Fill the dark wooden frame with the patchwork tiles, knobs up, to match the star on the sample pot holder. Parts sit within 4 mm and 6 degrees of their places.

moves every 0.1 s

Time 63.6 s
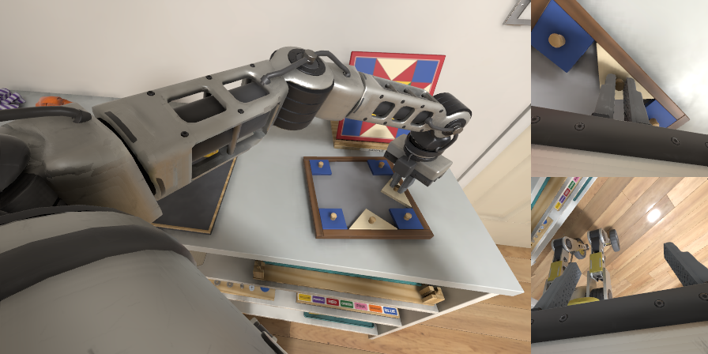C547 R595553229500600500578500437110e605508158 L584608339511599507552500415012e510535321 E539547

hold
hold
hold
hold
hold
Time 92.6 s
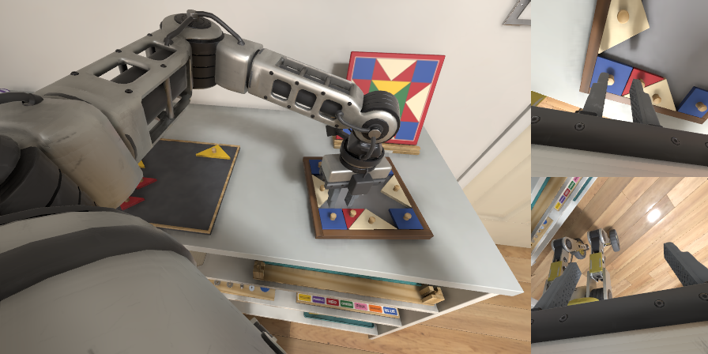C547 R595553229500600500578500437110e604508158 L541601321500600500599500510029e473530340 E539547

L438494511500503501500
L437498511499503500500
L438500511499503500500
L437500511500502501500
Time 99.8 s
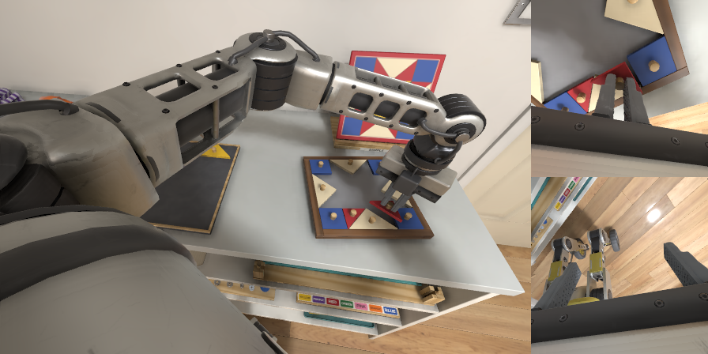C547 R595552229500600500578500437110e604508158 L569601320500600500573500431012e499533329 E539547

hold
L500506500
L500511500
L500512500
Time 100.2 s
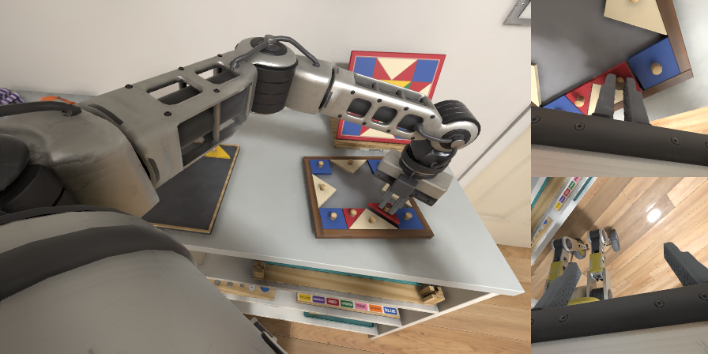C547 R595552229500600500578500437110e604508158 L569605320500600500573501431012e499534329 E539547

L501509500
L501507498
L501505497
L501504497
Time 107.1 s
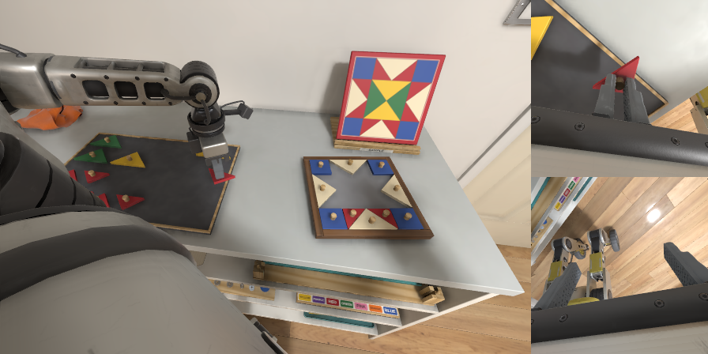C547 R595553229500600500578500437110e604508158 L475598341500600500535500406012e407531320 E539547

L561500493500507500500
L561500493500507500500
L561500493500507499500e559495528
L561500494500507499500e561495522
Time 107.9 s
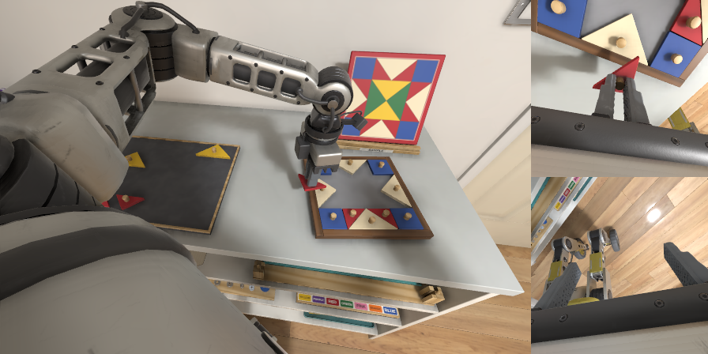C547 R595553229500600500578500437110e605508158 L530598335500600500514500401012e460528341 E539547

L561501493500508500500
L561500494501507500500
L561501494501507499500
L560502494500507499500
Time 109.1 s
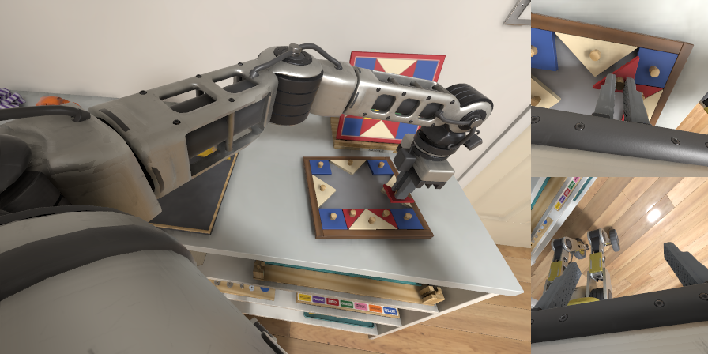C547 R595553229500600500578500437110e605508158 L578602330500600500494500400012e507535323 E539547

hold
L500507500
L500513500
L500512500
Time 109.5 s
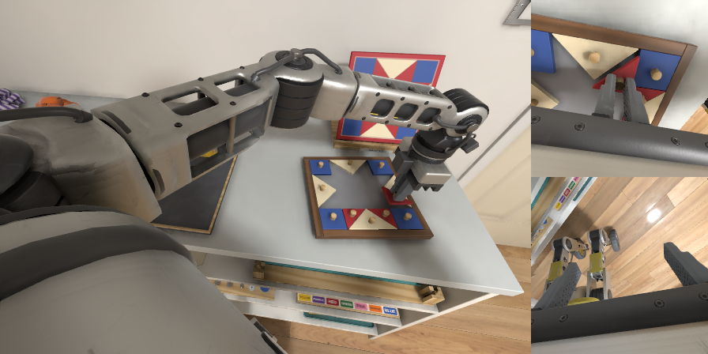C547 R595553229500600500578500437110e605508158 L578605330500600500494500400012e507537323 E539547

L501509500
L502507499
L503505498
L502503499
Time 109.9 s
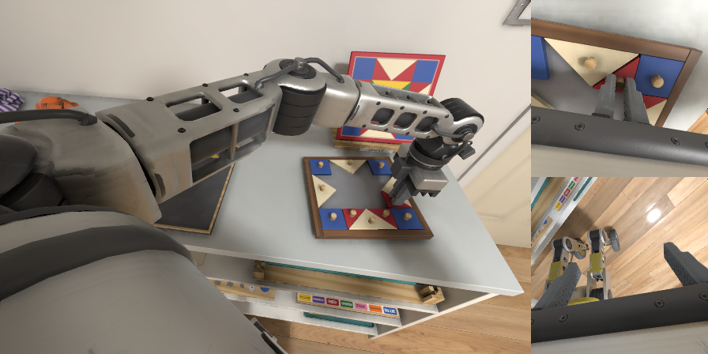C547 R595553229500600500578500437110e605508158 L579608329500600500494500400012e508539321 E539547

L501503500
hold
hold
L500501500500500500517
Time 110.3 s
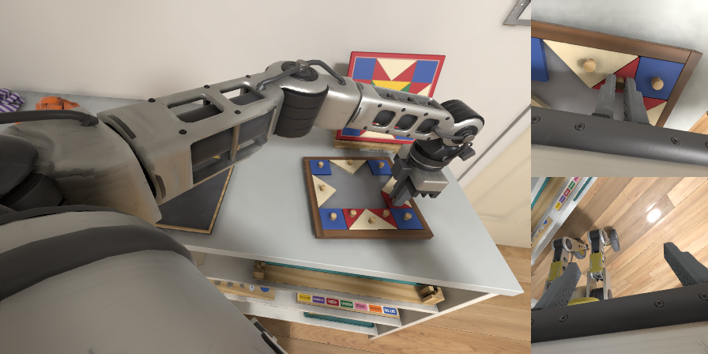C547 R595553229500600500578500437110e605508158 L579608329500600500494500400012e509539321 E539547

hold
hold
hold
L500498500
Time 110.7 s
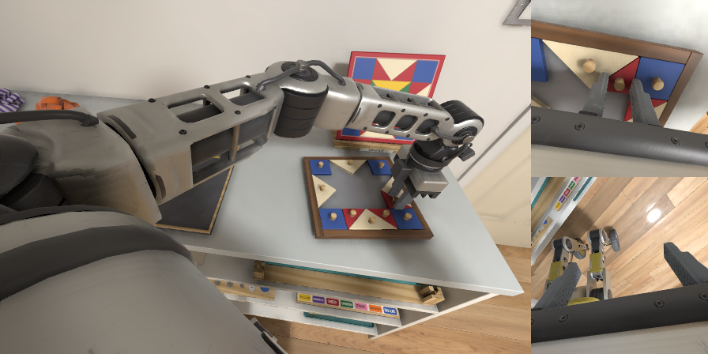C547 R595553229500600500578500437110e605508158 L579609329500600500494500400029e509539321 E539547

L497489500
L491479500500501500500
L473479501500503499500
L456484501500504499500
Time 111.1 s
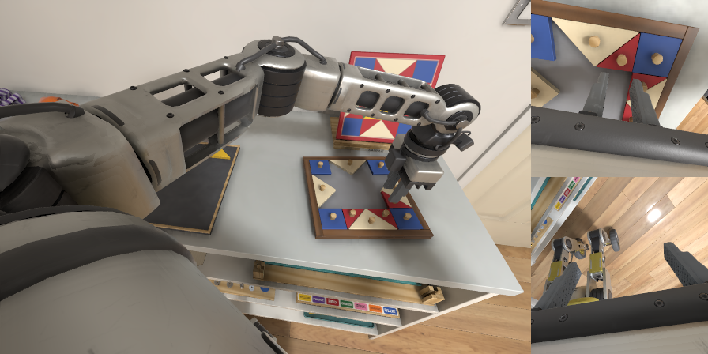C547 R595553229500600500578500437110e605508158 L570601329501600501491501400029e502534327 E539547

L445490501499504499500
Re500500501 L440496500499505499500e442489526
L437499500499506499500
L436500500499506500500
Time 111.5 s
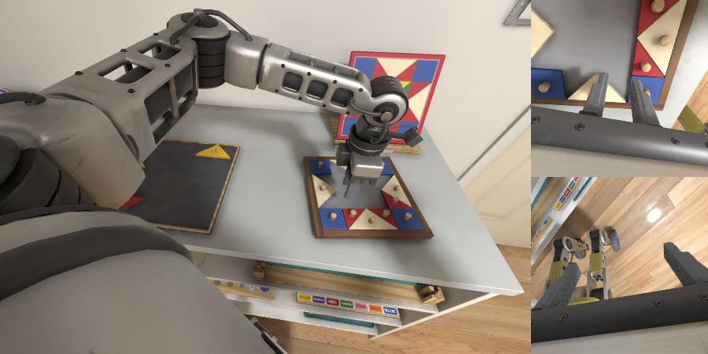C547 R595553229500600500578500437110e605508158 L544599329503600500483501401029e476529339 E539547

L436500501499506500500
L436501501499506499500
L436501501499506499500
L436500500499506500500
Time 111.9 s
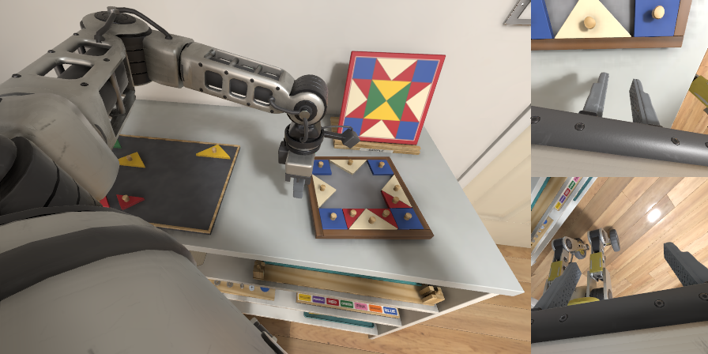C547 R595553229500600500578500437110e605508158 L516599329506600499474500403029e447529340 E539547

L436500500499506500500
L435501501500506500500
L435501501500506500500
L436500500499505499500
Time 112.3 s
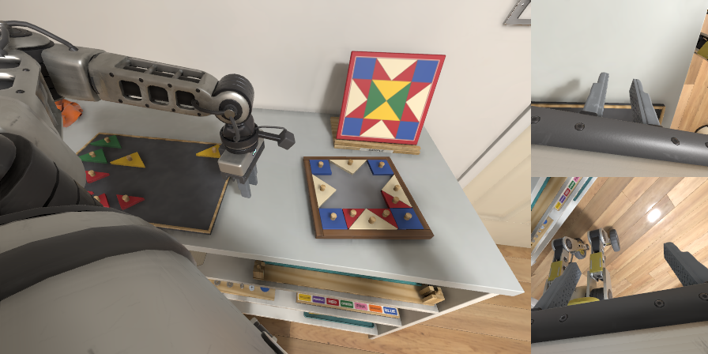C547 R595553229500600500578500437110e605508158 L491599329507600498467501406029e417531328 E539547

L436500500499505499500
L436501500499506500500
L436501501499506500500e459509438
L436500501499506500500e466510436
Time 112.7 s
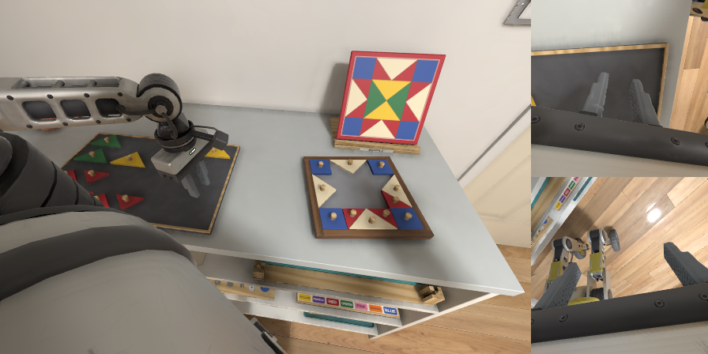C547 R595552229500600500578500437110e605508158 L459598330509600496458500409029e393533302 E539547

L437500500499506499500e475505438
L437500500499506499500e483501443
L436500501499506500500e489500450
L437500501499506500500e494501458
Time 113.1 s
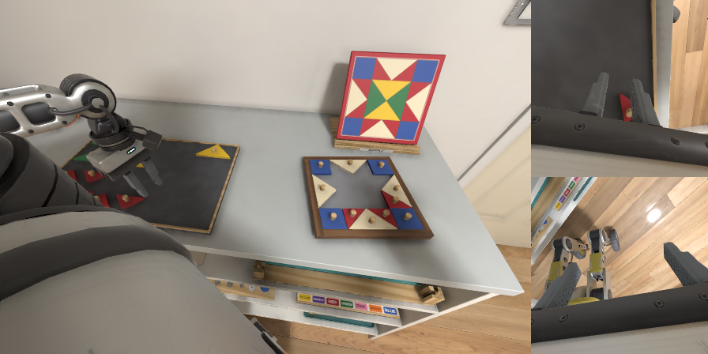C547 R595552229500600500578500437110e605508158 L431598329510599494450500413029e385535276 E539547

L437501500499506500500e497501465
L437502500499506499500
L443504501499505500500
L452506501500505500500
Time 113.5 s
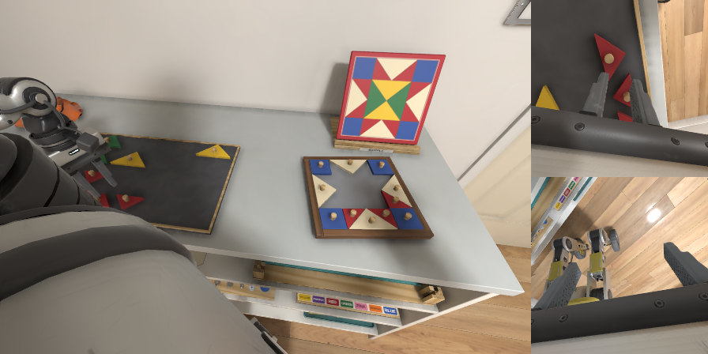C547 R595552229500600500578500437110e605508158 L405600329511599492443500418029e384534264 E539547

L466508500e500503494
L480509500500502500500
L491507501
L497503501
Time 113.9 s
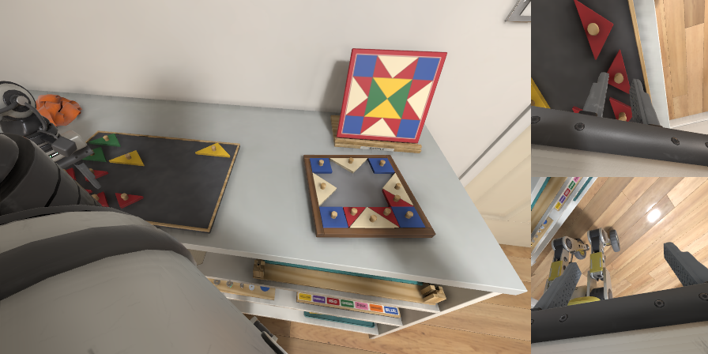C547 R595551229500600500578500437110e604508158 L397601329512599492441501419029e384534263 E539547

hold
hold
L501506500
L501512500
L501512500
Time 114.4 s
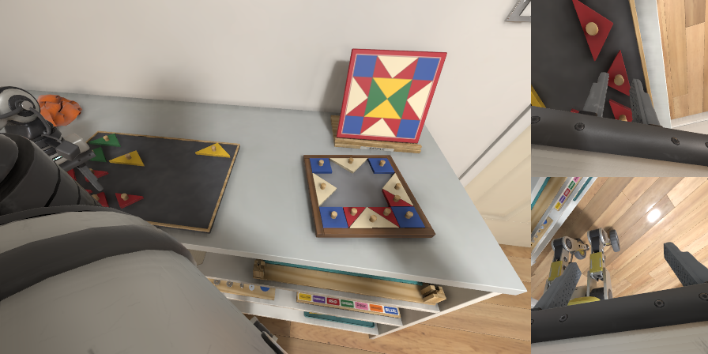C547 R595551229500600500578500437110e604508158 L397604329511599492441500419029e384534264 E539547

L500510500
L500507500
hold
L500501500
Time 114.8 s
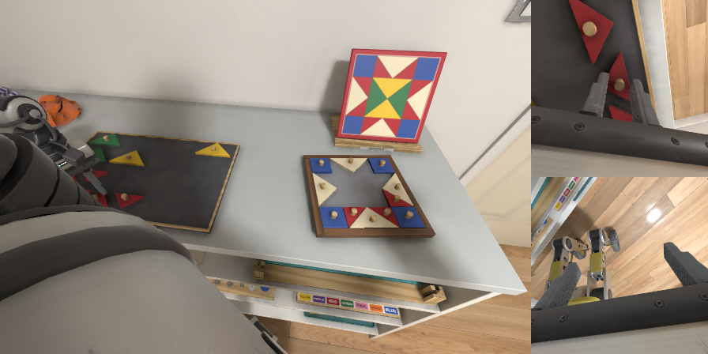C547 R595551229500600500578500437110e604508158 L397607329511599492441500419029e384535264 E539547

L500500500500500500471
hold
hold
hold
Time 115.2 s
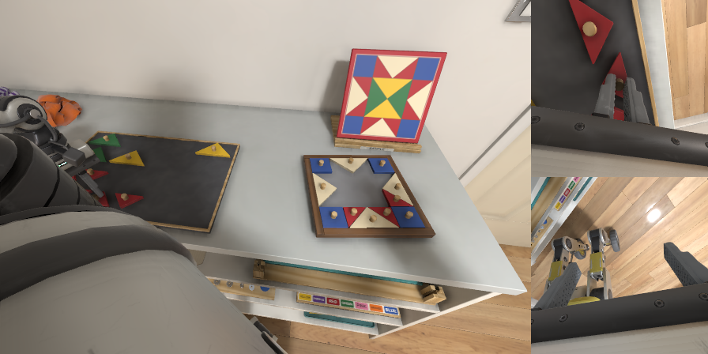C547 R595551229500600500578500437110e604508158 L397607329511599492441500419012e384535264 E539547

hold
hold
L502488500
L507476501500499500500e500497498
L527475502500496500500e500498502
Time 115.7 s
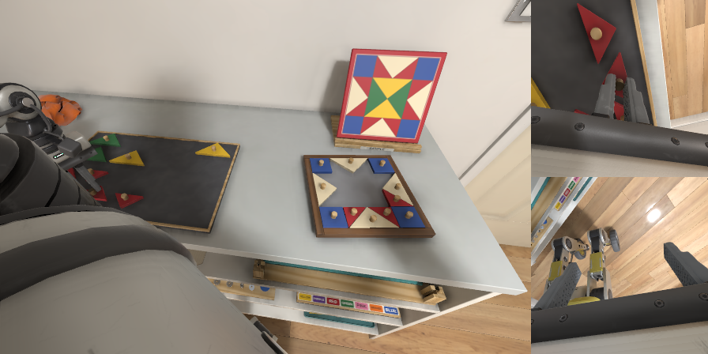C547 R595551229500600500578500437110e605508158 L400600330511599493442501418012e384534264 E539547

L548479505500493500500e500497512
L559487506499492500500e500498521
L562494506499491500500e501501528
L563498506500490500500e503502534
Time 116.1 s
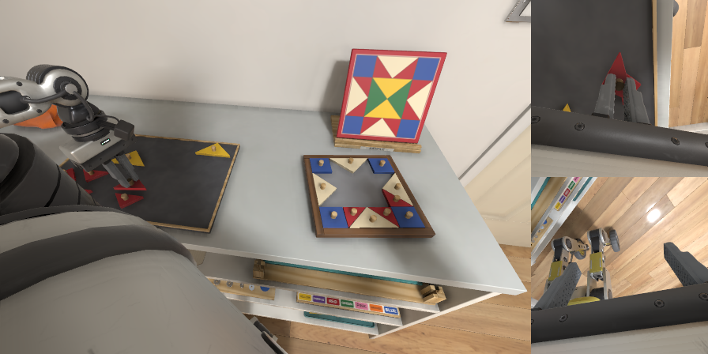C547 R595551229500600500578500437110e605508158 L426596332511599493453499412012e384533272 E539547

L564500506501490499500e506502539
L564501506501491499500
L563500507500491499500
L563500507500490499500
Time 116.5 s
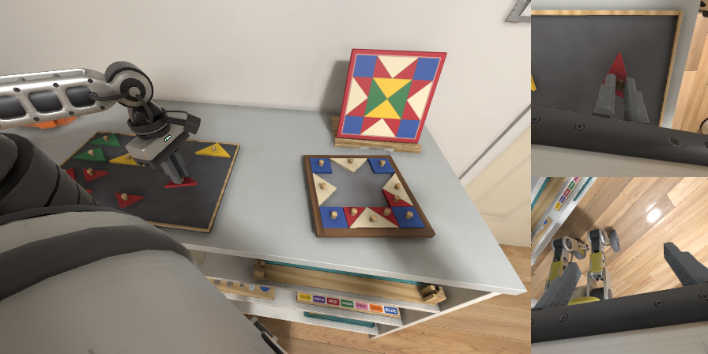C547 R595551229500600500578500437110e605508158 L454596335512599495466500406012e389533292 E539547

L564500506500490499500
L564500506500491499500
L563500507500491499500
L563500507500490500500
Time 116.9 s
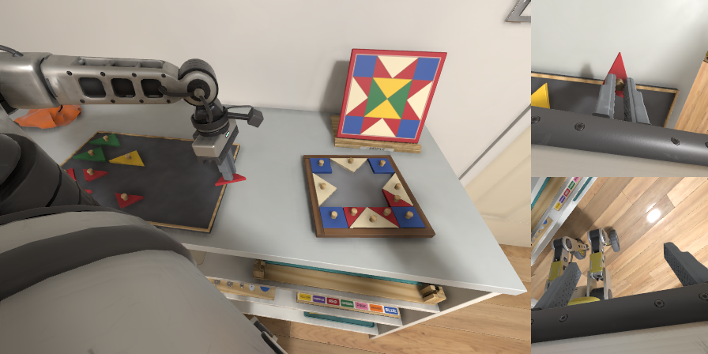C547 R595551229500600500578500437110e604508158 L479596338513599497478500402012e404532317 E539547

L563500506500490500500
Re500500501 L563500506501491499500e556494538
L563500507501491499500
L563499507501490499500
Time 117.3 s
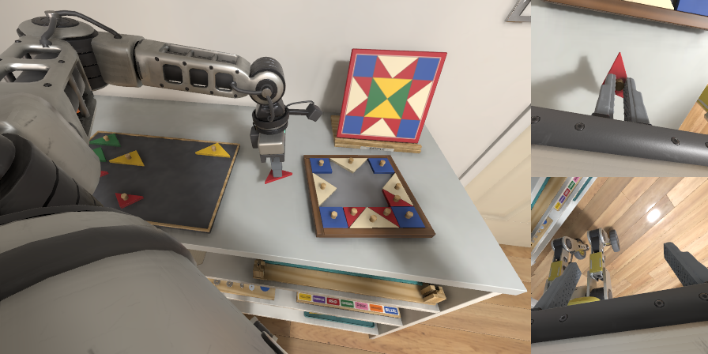C547 R595551229500600500578500437110e605508158 L511596341513599499494500400012e429530335 E539547

L563500506500490499500
L563500507500491500500
L563500508500491500500
L563500508501491499500
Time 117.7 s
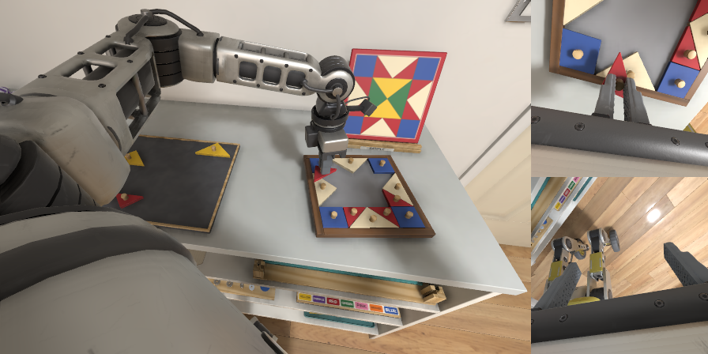C547 R595551229500600500578500437110e604508158 L539596344513599500508499400012e458530341 E539547

L563499507501490499500
L563500507501490499500
L561502508501491499500
L554504507501492499500
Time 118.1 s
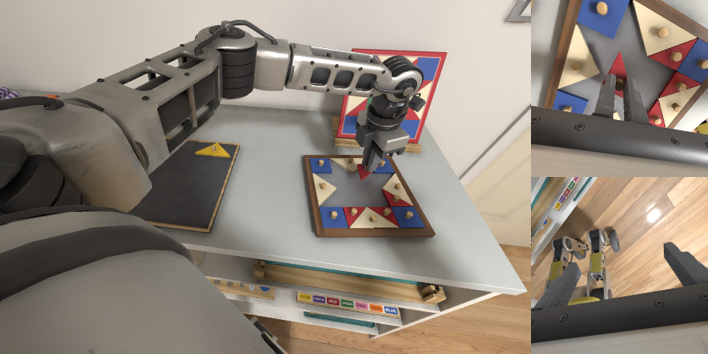C547 R595551229500600500578500437110e604508158 L564596346513599502521500402012e486532336 E539547

L544505506501493500500
L529508505501496500500
L516508504501498499500
L506505504
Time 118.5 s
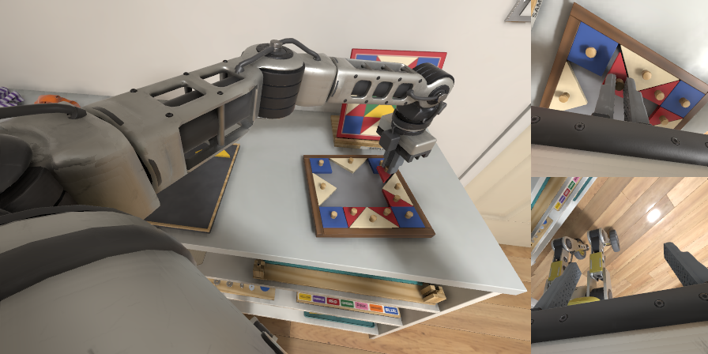C547 R595551229500600500578500437110e604508158 L578599347513599504528500404012e502536327 E539547

hold
hold
hold
L500500501
L500501501
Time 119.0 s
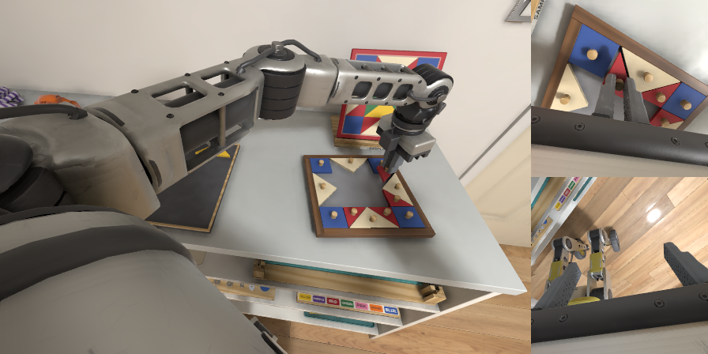C547 R595551229500600500578500437110e605508158 L579600348514599504528500404012e502536327 E539547

L500506500
L500511500
L500512500
L501510500
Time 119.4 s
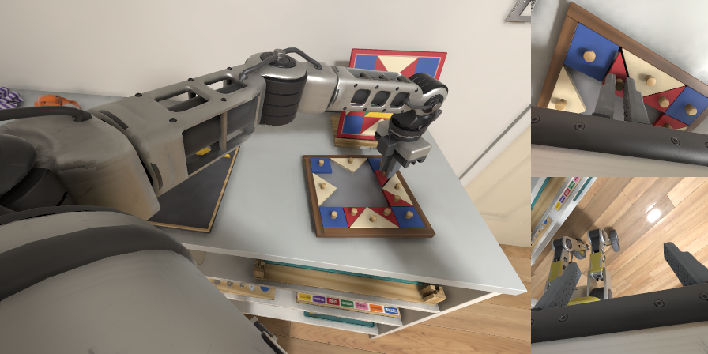C547 R595551229500600500578500437110e604508158 L579604348513599504528500404012e503538326 E539547

L502507501
L503505501
L503503500
L501502500
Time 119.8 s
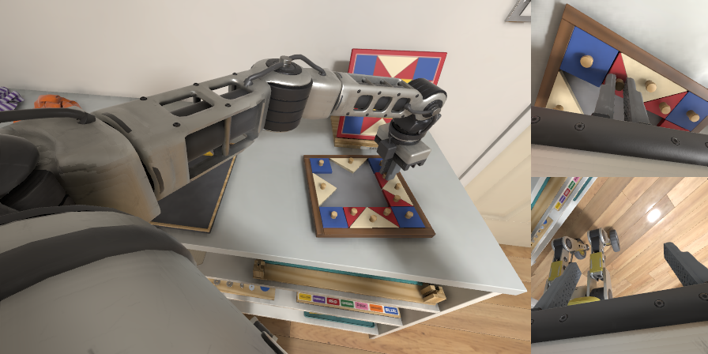C547 R595551229500600500578500437110e604508158 L580606348513599504528500404012e504539325 E539547

hold
hold
L500502500500500500517
hold
L500501500
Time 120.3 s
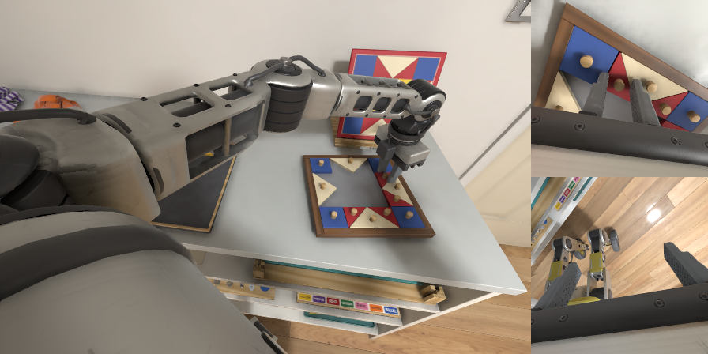C547 R595551229500600500578500437110e605508158 L580606348514599504528500404029e504540325 E539547

hold
L498493500
L494483500
L482479500
